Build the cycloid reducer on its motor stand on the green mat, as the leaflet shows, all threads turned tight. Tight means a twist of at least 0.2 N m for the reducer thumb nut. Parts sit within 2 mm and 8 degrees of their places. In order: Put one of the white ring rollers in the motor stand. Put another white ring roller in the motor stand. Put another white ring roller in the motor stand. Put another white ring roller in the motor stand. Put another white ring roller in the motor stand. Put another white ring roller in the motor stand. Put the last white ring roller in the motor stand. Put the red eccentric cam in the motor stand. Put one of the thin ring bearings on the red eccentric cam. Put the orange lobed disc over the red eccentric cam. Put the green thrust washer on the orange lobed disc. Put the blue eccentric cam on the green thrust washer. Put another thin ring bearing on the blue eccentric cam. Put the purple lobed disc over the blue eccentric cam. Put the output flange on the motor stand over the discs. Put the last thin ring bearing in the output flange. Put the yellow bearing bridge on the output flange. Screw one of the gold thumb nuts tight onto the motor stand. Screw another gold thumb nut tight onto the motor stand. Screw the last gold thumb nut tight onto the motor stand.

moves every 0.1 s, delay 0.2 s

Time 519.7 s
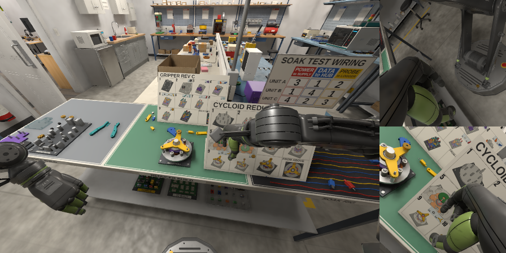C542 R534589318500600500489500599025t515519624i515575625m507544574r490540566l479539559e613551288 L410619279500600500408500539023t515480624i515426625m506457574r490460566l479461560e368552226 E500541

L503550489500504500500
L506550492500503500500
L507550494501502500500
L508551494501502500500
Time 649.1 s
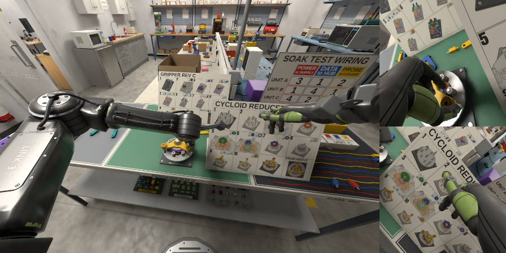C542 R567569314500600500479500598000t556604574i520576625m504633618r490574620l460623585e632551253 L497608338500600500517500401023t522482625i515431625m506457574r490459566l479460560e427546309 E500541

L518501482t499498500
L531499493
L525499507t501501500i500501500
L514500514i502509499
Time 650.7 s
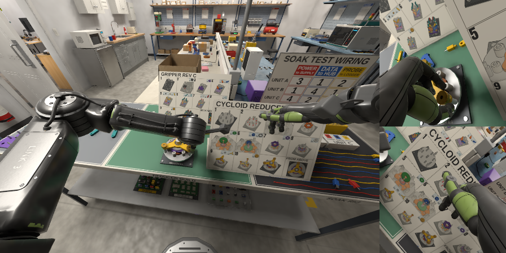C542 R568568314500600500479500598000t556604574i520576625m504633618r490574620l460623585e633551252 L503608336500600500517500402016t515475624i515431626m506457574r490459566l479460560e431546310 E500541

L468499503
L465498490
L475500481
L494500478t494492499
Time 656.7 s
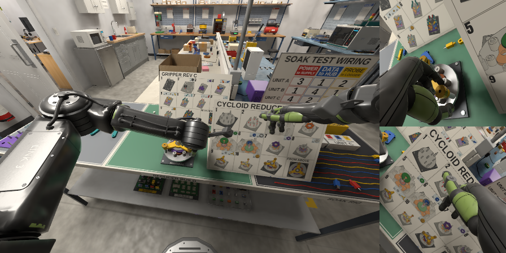C542 R568569314500600500479500598000t556604574i520576625m504633618r490574620l460623585e633550252 L503608334500600500518500402018t514475624i515427626m506457574r490459566l479460560e432545310 E500541

L485499498i499500500
Li499499500
L499500499
hold
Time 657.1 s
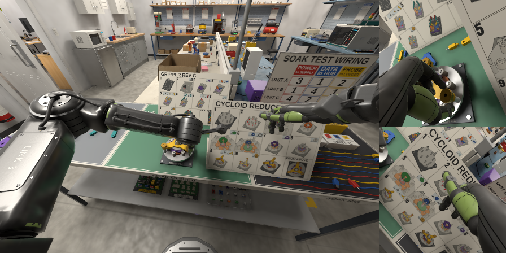C542 R567568314500600500479500598000t556604574i520576625m504633618r490574620l460623585e632550253 L499608336500600500517500402016t515475624i515432625m506457574r490459566l479460560e428545309 E500541

hold
hold
L499500499
hold
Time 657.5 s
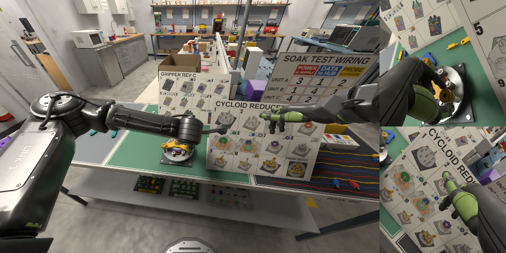C542 R568568314500600500479500598000t556604574i520576625m504633618r490574620l460623585e632550252 L499608336500600500517500402016t515475624i515431625m506457574r490459566l479460560e428546309 E500541

hold
L500499499
hold
hold
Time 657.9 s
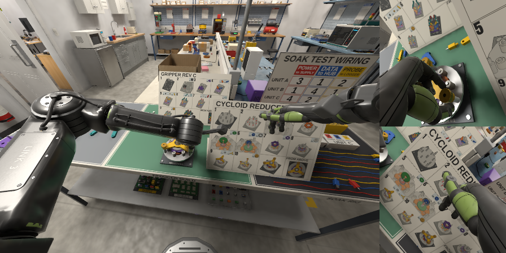C542 R568568314500600500479500598000t556604574i520576625m504633618r490574620l460623585e632550252 L500609336500600500517500402016t515475624i515431625m506457574r490459566l479460560e428546309 E500541

hold
L498499499t500495500i500504500
L497499500
Lt500495500i500504500
L498499499t501500500i500505500
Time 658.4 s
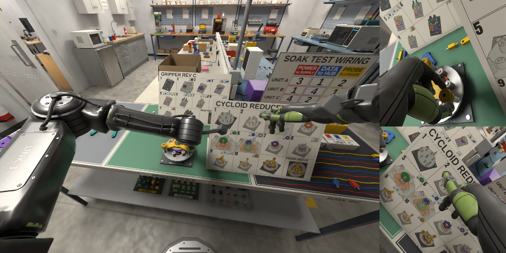C542 R568568314500600500479500598000t556604574i520576625m504633618r490574620l460623585e632550252 L499609336500600500517500402013t515473625i515433625m506457574r490459566l479460560e428546309 E500541

Li500505500
L498499499500502500500t501491498i501507498
L499500499500512500500t502474492i504521492m500500497r500500498l500500498
L499500499500522500500t504461482i507533483r500500497
L499499499500516500500t504458479i507536480l501500497
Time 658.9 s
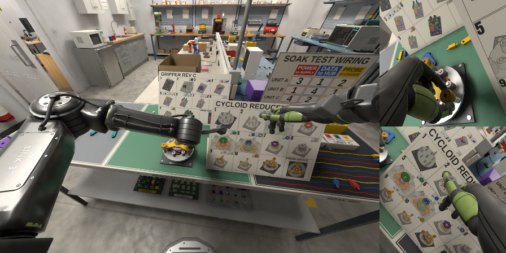C542 R568568314500600500479500598000t556604574i520576625m504633618r490574620l460623585e632550252 L499608336500600500516500401012t516473625i515436626m506457574r490459566l479460560e427546309 E500541

L499499500500506500500i507537480m501500497r500500497
Lt501460480m500500497r500500497l501499498
Lm500500497l500500498
Lm500500497r500500497l500500498
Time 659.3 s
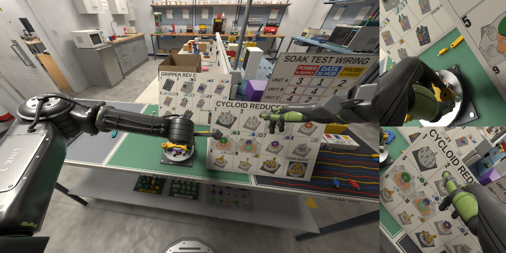C542 R568568314500600500479500598000t556604574i520576625m504633618r490574620l460623585e632550252 L499609336500600500495500400008t518470624i515437625m506457571r490459563l479460557e423546308 E500541

hold
L499499499501502499500m500500497r500499497l500499498
L499499499501509500500e491496497
L499499500500515500500t500460480m500500497r500499498l500499498
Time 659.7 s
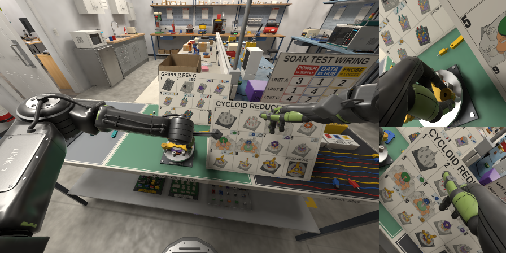C542 R568568314500600500479500598000t556604574i520576625m504633618r490574620l460623585e632550253 L499609336500600500495500400008t518470624i515437625m507456567r490460559l479460554e422546308 E500541

L499499500500511500500
hold
Lt499460480i508538479m500499498r500499499l500499499
hold
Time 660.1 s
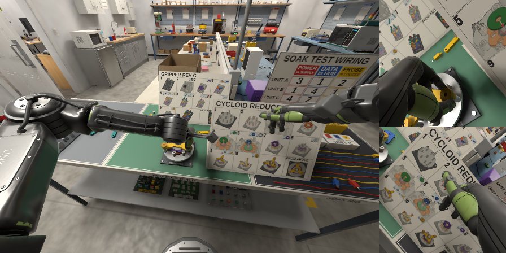C542 R568568314500600500479500598000t556604574i520576625m504633618r490574620l460623585e632550253 L499609336500600500480500402008t519470624i515437625m507456564r490459557l478459552e419545306 E500541

hold
Lt498460480m500499500r499499499
L499499499500502500500
L499499500500509500500
L499499500500516500500
L499499500500512499500
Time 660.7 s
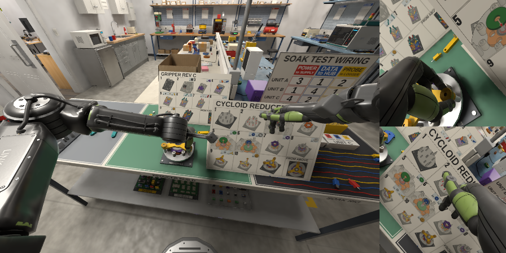C542 R568568314500600500479500598000t556604574i520576625m504633618r490574620l460623585e632550252 L499609336499600500477500403009t519470624i515437625m507455563r490457556l478458551e418545306 E500541

Lt497460480
hold
hold
L498499499
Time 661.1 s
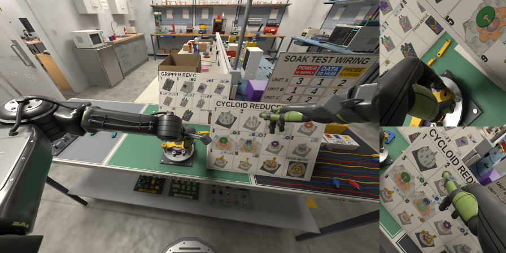C542 R568568314500600500479500598000t556604574i520576625m504633618r490574620l460623585e632550253 L499609336500600500465500406009t519470624i515437625m507455563r490457556l478458551e415546305 E500541

L498499500500502500500t496460480
L498499500500507500500
L498498500501510500500
L498499500501508500500
hold
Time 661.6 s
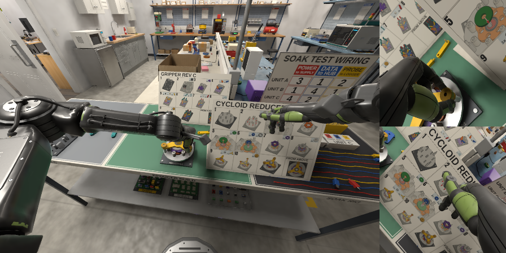C542 R568568314500600500479500598000t556604574i520576625m504633618r490574620l460623585e632550252 L499609336500600500461500408009t519470624i515437625m507455563r490457556l478458551e413546304 E500541

Lt494460480i507539478
hold
L498499500500501500500
L499499500500506500500
